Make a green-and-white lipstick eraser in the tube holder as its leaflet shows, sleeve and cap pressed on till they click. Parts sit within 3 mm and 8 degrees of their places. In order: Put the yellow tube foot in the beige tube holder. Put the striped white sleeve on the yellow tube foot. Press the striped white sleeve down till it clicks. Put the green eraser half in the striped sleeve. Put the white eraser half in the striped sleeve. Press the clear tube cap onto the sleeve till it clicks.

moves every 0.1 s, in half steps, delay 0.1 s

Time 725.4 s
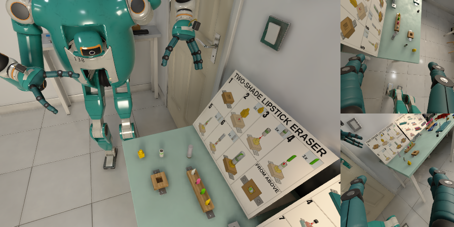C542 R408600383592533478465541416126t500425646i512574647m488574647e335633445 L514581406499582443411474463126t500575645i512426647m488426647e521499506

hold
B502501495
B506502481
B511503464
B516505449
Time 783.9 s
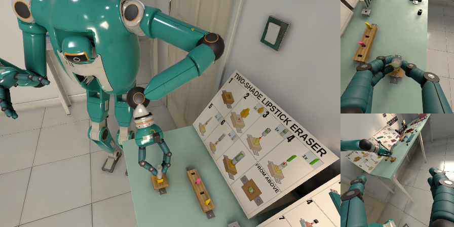C542 R382600374581533451441541430126t500425646i512574647m488574647e332633455 L494633329528578444410502457011t500514645i512487647m488485646e536563403

hold
hold
L500508500
L500514500t500488495i500510496m500508497
Lt500496499i500504499m500503499
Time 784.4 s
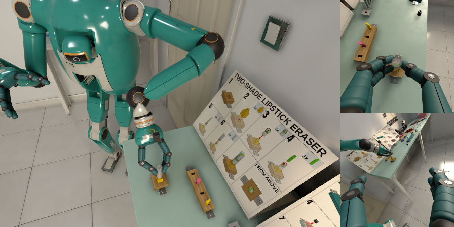C542 R382600374581533451441541430126t500425646i512574647m488574647e332633455 L494634329528578444410502457011t500514645i512487647m488485646e536564402

Lt500501500i500499500m500499500
Lt500502500i500498500m500498500
Lt500503500i500497500m500497500
Lt500504500i500496500m500496500
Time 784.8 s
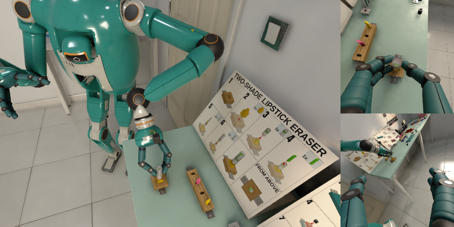C542 R382600374581533451441541430126t500425646i512574647m488574647e332633455 L494634329528578444410502457016t500517646i512484647m488483646e536564402

Lt500509499i500491499m500491500
Lm500494500
Lt500505500i500495500
Li500498500
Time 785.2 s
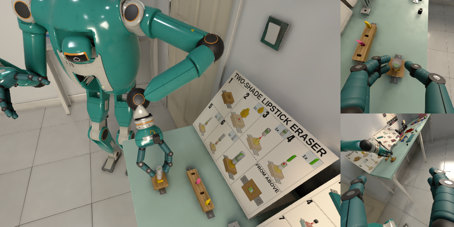C542 R382600374581533451441541430126t500425646i512574647m488574647e332633455 L494634329528578444410502457032t500525645i512476647m488476646e536564402

L498498501
L496488508
L491474518
L484456530
L480440541
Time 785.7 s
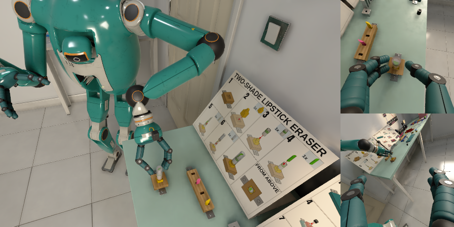C542 R382600374581533451441541430126t500425646i512574647m488574647e332633455 L493630332528578444410502457032t500525646i512476647m488476646e537561403

L475432549
L474430554
L476434550
L479444544
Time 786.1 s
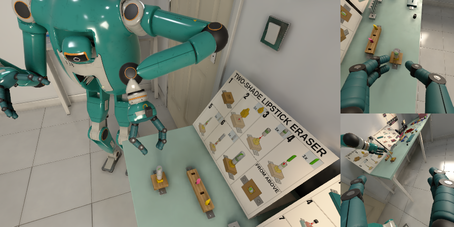C542 R382600374581532451441541430126t500425646i512574647m488574647e332633455 L487615343528577443410502457032t500525646i512476647m488476646e538553405

L483460531e499474498
L489474520
L495486511
hold
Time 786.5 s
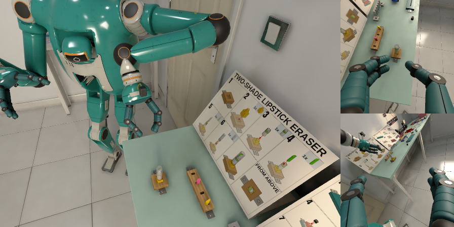C542 R382600374581533451441541430126t500425646i512574647m488574647e332634455 L484607349528577443410502457032t500525646i512476646m488476646e538549405

hold
hold
hold
hold
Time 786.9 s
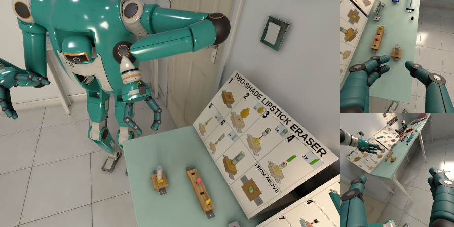C542 R382600374581533451441541430126t500425646i512574647m488574647e332634455 L484607349528578444410502457032t500525646i512476646m488476646e538549405

hold
hold
hold
hold
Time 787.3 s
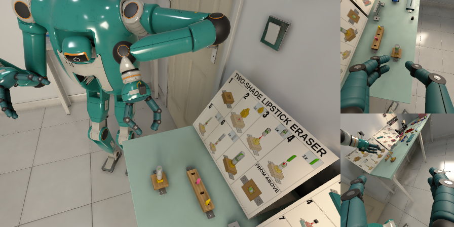C542 R382600374581533451441541430126t500425646i512574647m488574647e332634455 L484607349528578444410502457032t500525646i512476646m488476646e538549405

done
